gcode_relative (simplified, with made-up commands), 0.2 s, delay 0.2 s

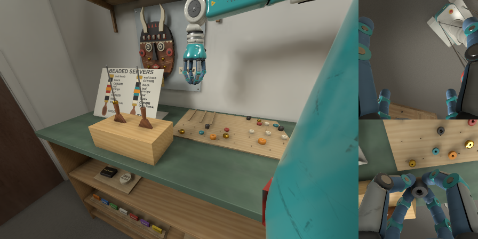R 425 -483 1030, 0 -1 -100, -83 55 0, 14, tips 0 -14 122, 16 0 123, 0 14 123, -12 0 123. L 454 161 1274, 0 0 -100, 0 -100 0, 126, tips 0 73 123, 73 0 123, 0 -73 123, -73 0 123. Base. Head -49 26. Camera 137 -69 1101, 59 -68 -44, -75 -66 0

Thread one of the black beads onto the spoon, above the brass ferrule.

T1 G91 G1 X22.7 Y34.6 Z22.6 A0.0 B0.1 C4.6 S0.0
